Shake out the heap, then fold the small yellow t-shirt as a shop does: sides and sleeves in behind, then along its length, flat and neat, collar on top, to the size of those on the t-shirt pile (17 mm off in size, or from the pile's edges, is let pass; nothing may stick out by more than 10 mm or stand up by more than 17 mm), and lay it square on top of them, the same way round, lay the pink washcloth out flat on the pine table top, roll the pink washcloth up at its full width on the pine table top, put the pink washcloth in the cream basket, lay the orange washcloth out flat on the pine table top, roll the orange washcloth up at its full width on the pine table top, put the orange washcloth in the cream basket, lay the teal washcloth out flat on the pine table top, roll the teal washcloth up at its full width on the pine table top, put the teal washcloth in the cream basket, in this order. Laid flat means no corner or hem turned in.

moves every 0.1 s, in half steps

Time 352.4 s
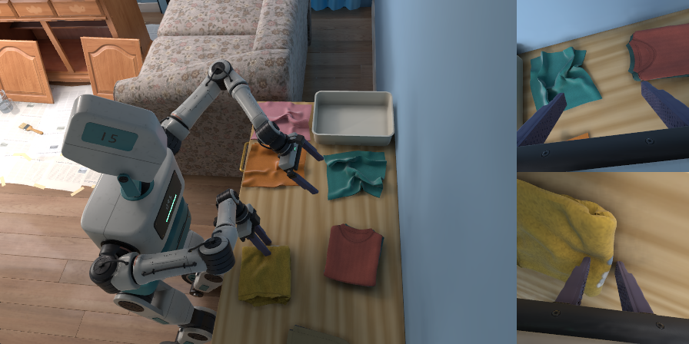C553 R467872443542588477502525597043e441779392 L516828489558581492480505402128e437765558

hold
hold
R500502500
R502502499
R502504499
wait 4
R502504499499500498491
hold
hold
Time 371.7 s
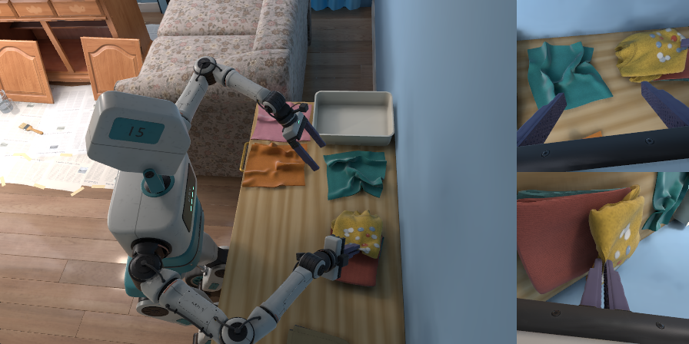C553 R543853429557564552517429569005e454796341 L519830511555577468477477406128e420774576

R494514477506500498500
R494512477507500500500
R494512475
R496508473504500499500
R493508473
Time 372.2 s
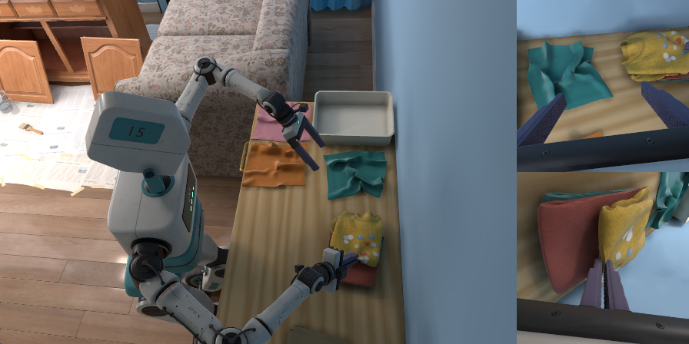C553 R541856423557561555517426565005e449798335 L519830511555577468477477406128e420774576

R493506473
R493506473
R494504475
R494502477
R494502482
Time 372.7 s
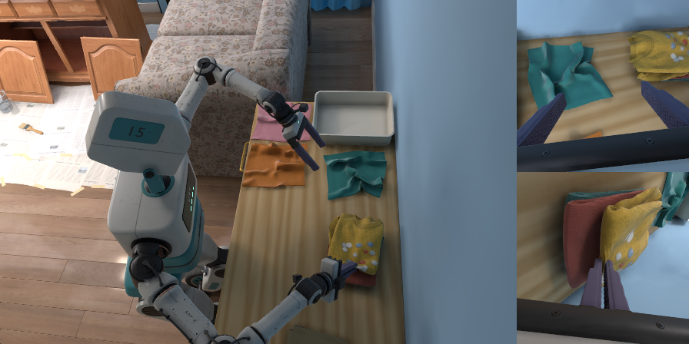C553 R539857416557561555517426565005e445799331 L519830511555577468477477406128e420774576

R496502488
hold
hold
hold
L506500491
